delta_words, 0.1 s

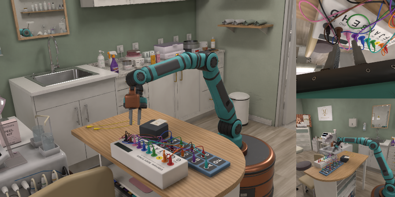R -97 575 1356, -7 85 -52, 99 1 -12, 28. Base. Camera 740, -2 32 95, 100 6 0

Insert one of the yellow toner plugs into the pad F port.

R left 48 down 16 away 64 tipaway 10 ccw 20 B500500500
